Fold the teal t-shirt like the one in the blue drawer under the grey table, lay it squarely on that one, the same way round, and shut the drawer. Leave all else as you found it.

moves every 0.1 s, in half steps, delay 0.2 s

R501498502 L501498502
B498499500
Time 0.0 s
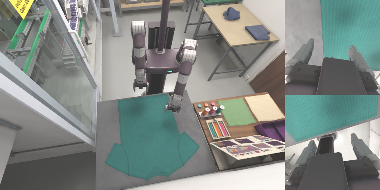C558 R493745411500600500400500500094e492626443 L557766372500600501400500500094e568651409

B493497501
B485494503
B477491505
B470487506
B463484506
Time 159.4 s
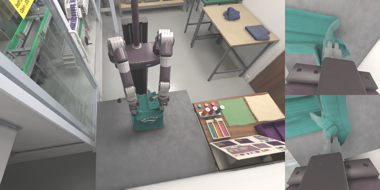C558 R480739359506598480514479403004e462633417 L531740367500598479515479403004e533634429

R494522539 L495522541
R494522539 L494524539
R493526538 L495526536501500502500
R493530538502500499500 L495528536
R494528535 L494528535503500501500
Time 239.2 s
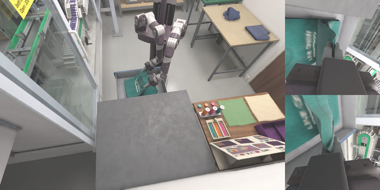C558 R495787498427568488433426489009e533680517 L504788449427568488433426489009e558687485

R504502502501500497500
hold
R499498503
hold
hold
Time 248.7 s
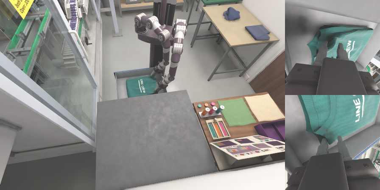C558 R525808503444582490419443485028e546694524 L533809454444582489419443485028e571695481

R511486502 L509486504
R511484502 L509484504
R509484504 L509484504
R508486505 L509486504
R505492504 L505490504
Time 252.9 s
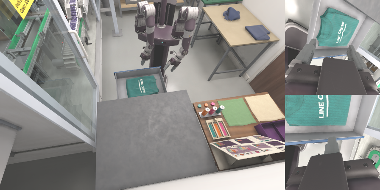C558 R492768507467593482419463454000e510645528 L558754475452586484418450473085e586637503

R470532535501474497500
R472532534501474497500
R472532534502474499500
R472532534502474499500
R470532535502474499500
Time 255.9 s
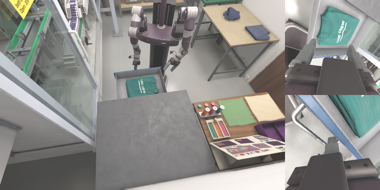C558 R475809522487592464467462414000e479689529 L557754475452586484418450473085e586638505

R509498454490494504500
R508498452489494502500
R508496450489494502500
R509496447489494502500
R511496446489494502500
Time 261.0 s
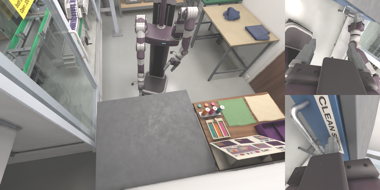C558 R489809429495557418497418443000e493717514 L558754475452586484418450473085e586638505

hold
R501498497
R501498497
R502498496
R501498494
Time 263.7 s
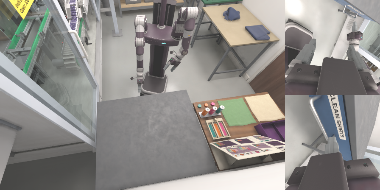C558 R487804444495560420497420441000e492705516 L558754475452586484418450473085e586638505

R487454544509506499540
R487456544508506497540
R486456542508506497535
R485458543507506500500
R485458543507506500500
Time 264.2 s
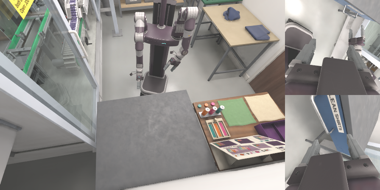C558 R484794453493565424493424436093e491689519 L558754475452586484418450473085e586638505

R485456540509506499500
R486456542509506499500
R486456542507504500500
R486458542506504498500
R485458543508506497500
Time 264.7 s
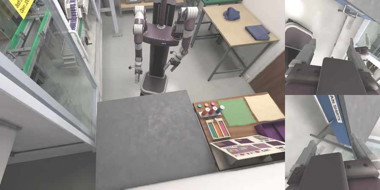C558 R480783464489570429489429431094e489674524 L558754475452586484418450473085e586638505

R486456545509506499500
R488458541507506500500
R493474526504504500500
hold
hold
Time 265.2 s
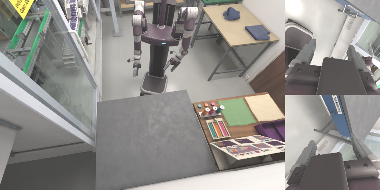C558 R477771475487575435485433427094e488662530 L558754475452586484418450473085e586638505

R498500501
hold
hold
hold
hold
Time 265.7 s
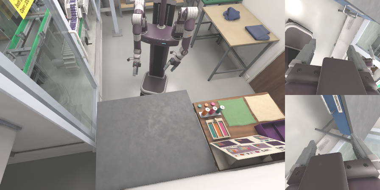C558 R477772475487575435485434427094e488662530 L558754475452586484418450473085e586638505

hold
hold
hold
hold
hold
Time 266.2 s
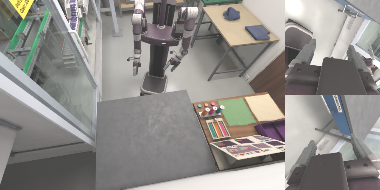C558 R477772475487575435485434427094e488662530 L558754475452586484418450473085e586638505

hold
hold
hold
hold
hold
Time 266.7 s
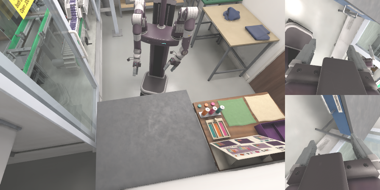C558 R477772475487575435485434427094e488662530 L558754475452586484418450473085e586638505

done
